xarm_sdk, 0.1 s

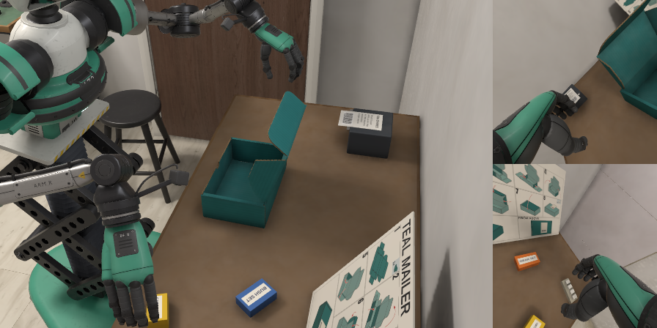R 532 -472 164, 4 -2 -100, 55 -84 4, 59, tips 15 10 125, 21 84 126, 4 84 126, -12 85 122, -27 87 109. L 539 270 186, 13 -3 -99, -98 17 -14, 50, tips 15 -14 125, 21 -80 125, 4 -80 125, -13 -80 122, -27 -82 109. Base. Camera 870 -901 861, -27 73 -63, 94 33 -2
right.set_servo_cartesian([532.2, -472.0, 164.4, 177.6, -1.4, 33.2])
right.set_gripper_position(527)
right.move_thumb(15.0, 9.5, 124.7)
right.move_index(20.8, 83.7, 125.6)
right.move_middle(3.6, 84.3, 125.6)
right.move_ring(-12.2, 84.6, 121.7)
right.move_little(-27.5, 86.7, 109.5)
left.set_servo_cartesian([538.6, 269.5, 186.1, -172.2, -0.3, -100.1])
left.set_gripper_position(445)
left.move_thumb(15.2, -14.3, 124.7)
left.move_index(20.9, -79.5, 125.1)
left.move_middle(4.3, -79.7, 124.9)
left.move_ring(-12.7, -79.7, 121.9)
left.move_little(-27.2, -81.9, 109.3)
base.move(0.0, 0.0, 0.0)

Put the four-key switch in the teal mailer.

right.set_servo_cartesian([530.8, -492.9, 160.4, 178.0, -0.9, 24.2])
right.set_gripper_position(530)
right.move_thumb(15.1, 9.2, 124.7)
right.move_index(20.8, 83.9, 125.6)
right.move_middle(3.6, 84.4, 125.7)
right.move_ring(-12.2, 84.8, 121.7)
right.move_little(-27.5, 86.6, 109.5)
left.set_servo_cartesian([538.6, 269.6, 186.0, -172.2, -0.3, -100.1])
left.set_gripper_position(447)
left.move_thumb(15.5, -14.0, 123.9)
left.move_index(20.9, -79.7, 125.1)
left.move_middle(4.3, -79.8, 124.9)
left.move_ring(-12.7, -79.9, 121.9)
left.move_little(-28.0, -81.6, 109.3)
